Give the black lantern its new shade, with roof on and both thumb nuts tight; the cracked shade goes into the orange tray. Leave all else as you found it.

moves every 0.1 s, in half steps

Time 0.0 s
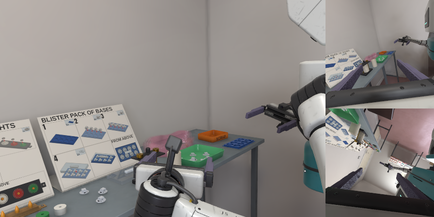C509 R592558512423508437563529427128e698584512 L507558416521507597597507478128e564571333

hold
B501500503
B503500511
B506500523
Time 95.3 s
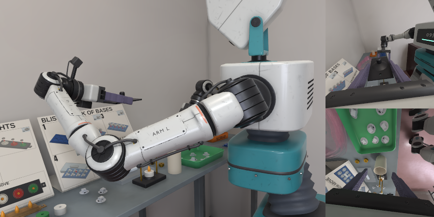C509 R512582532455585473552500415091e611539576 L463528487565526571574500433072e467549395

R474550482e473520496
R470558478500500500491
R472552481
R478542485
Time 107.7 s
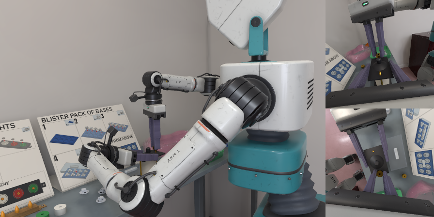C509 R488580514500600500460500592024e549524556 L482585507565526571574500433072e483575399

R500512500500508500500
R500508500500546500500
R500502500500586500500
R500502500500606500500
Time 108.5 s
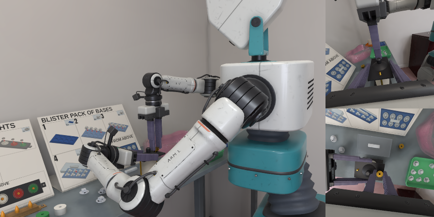C509 R488581514500600500575500566024e549525556 L482585508565526571574500433072e483575399

R501502497500610500500
R499502498500610500500
R499502498500610500500
R499502498500610500500
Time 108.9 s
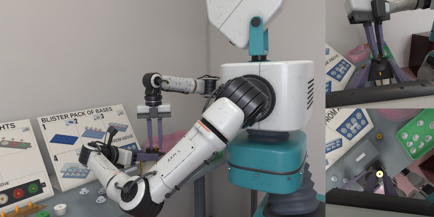C509 R488581514500600500600500500024e549526556 L482585507565526571574500433072e483575399

R499502498500610500500
R499502498500610500500
R499502498500610500500
R499502498500610500500
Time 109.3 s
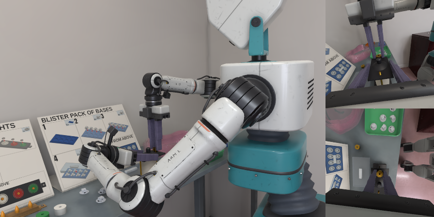C509 R488581514500600500568500427024e549527555 L482585507565526571574500433072e483575399

R499502498500608500500
R499502498500608500500
R499502498500610500500
R499502498500610500500e501490502
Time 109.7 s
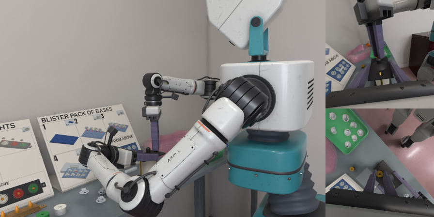C509 R488581514500600500483500402024e549528555 L482585507565526571574500433072e483575399

R499502498500610500500
R499502498500610500500
R499502498500610500500
R499502498500610500500
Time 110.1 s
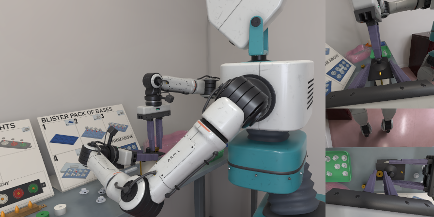C509 R488581514500600500416500446024e550526556 L482585507565526571574500433072e483575399

R499502498500610500500
R500502500500610500500
R500502500500608500500
R500502500500608500500
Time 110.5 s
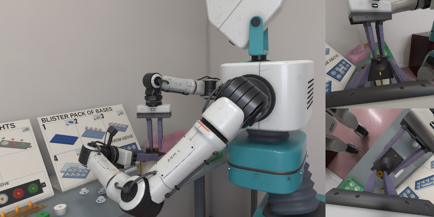C509 R488581514500600500401500515024e550527555 L482585507565526571574500433072e483575399

R500502500500602500500
R500502500500564500500
R500502500500524500500
hold
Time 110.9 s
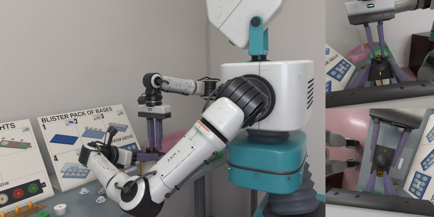C509 R488581514500600500420500560024e549528555 L482585507565526571574500433072e483575399

hold
R500502500500498500510
R500502500500498500509
hold
hold
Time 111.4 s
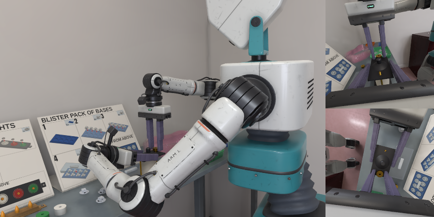C509 R488582514500600500420500560033e549528555 L482585507565526571574500433072e483575399

R500500500500492500500
R500500500500454500500
R500500500500414500500
R500500500500396500500
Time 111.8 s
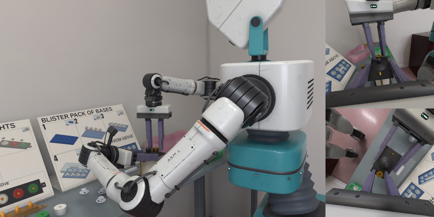C509 R488582514500600500402500521033e549528555 L482585507565526571574500433072e483575399

R500500500500392500500
R500500500500390500500
R500500500500390500500
R500498500500390500500
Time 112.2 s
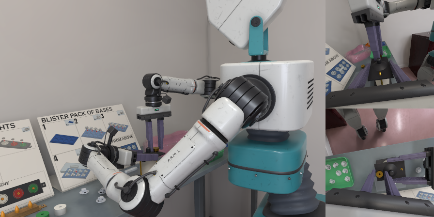C509 R488582514500600500418500442033e549527555 L482585507565526571574500433072e483575399

R500498500500392500500
R500500500500392500500
R500500500500390500500
R500500500500390500500
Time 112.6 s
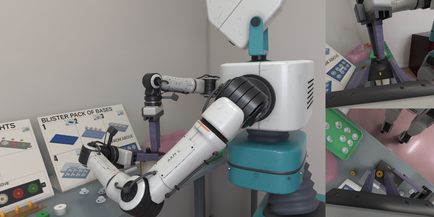C509 R488581514500600500487500401033e549525555 L482585507565526571574500433072e483575399

R500500500498392501500
R500500500498392501500
R500500500500390500500
R500500500500390500500
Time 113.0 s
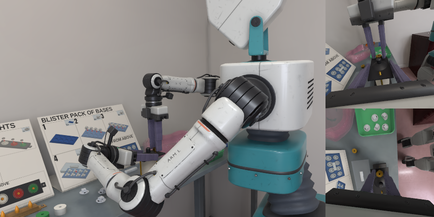C509 R488582514500600500563500423033e550525556 L482585507565526571574500433072e483575399

R500500500500390500500
R500500500500392500500
R500500500500392500500
R500500500500390500500
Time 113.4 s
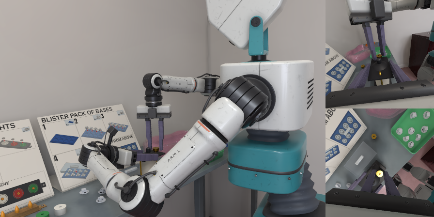C509 R488582514500600500600500493033e550524556 L482585507565526571574500433072e483575399

R500500500500390500500
R500500500500392500500
R500500500500392500500
R500500500500390500500
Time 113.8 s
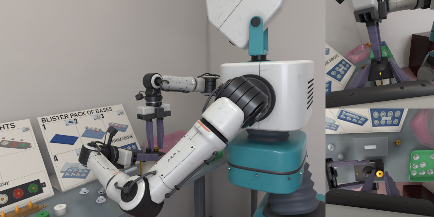C509 R488582514500600500573500569033e550524556 L482585507565526571574500433072e483575399

R500500500500390500500
R500500500500392500500
R500498500500392500500
R500498500502390499500
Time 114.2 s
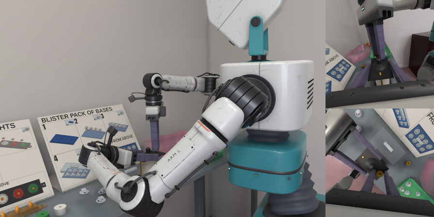C509 R488581514500600500500500600033e550523556 L482585507565526571574500433072e483575399

R500500500502398499500
R500500500500436500500
hold
hold
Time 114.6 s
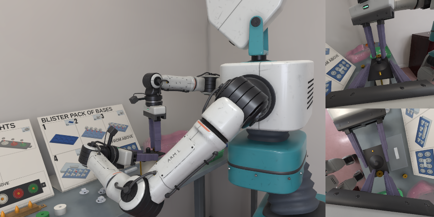C509 R488581514500600500462500592033e550523556 L482585507565526571574500433072e483575399

R500500500500500500477
hold
hold
hold
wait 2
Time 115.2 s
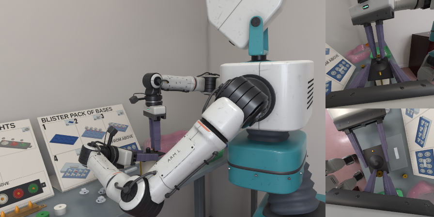C509 R488581514500600500461500592024e550523556 L482585507565526571574500433072e483575399

R500502500500508500500
R500502500500546500500
R500502500500586500500
R502502499500606500500
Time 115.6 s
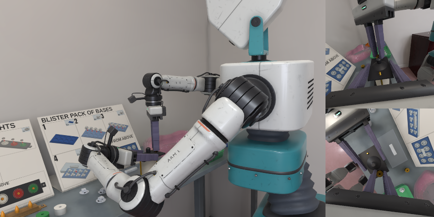C509 R488581514500600500484500599024e550523556 L482585507565526571574500433072e483575399

R502502499500610500500
R502502499500610500500
R500502500500608500500
R500502500500608500500
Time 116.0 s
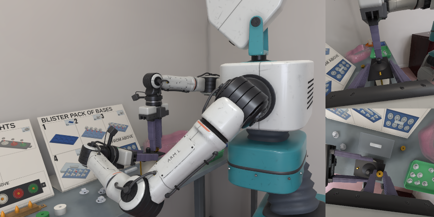C509 R488581514500600500569500572024e550523556 L482585507565526571574500433072e483575399

R502502499500610500500
R502502499500610500500
R499502498500610500500
R499502498500610500500
